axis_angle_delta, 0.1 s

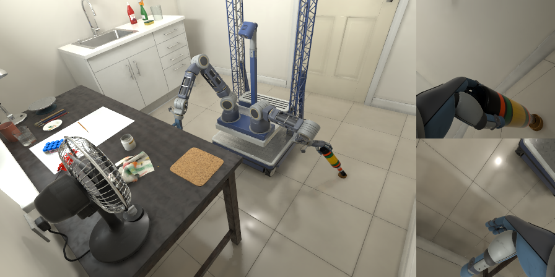R 698 -260 532, 91 -14 -38, -34 24 -91, 81, tips 13 -10 103, 18 89 104, 3 89 105, -11 89 102. L 31 566 232, -20 58 -79, 26 -75 -61, 56, tips 12 -6 105, 17 -74 106, 3 -75 105, -11 -72 102. Camera 1367 811 1457, -53 -56 -64, -64 76 -14

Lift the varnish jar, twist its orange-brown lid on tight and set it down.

right position: 0.0 0.0 0.0; thumb: 0.0 0.0 0.0; index: 0.0 0.0 0.0; middle: 0.0 0.0 0.0; ring: 0.0 0.0 0.0
left position: 0.2 0.3 2.4; rotation: -0.02 0.06 -1.00 1.0; gripper: 4.1; thumb: 0.2 -4.2 -1.1; index: -0.1 2.0 -0.2; middle: 0.1 1.8 -0.3; ring: 0.1 0.4 0.0
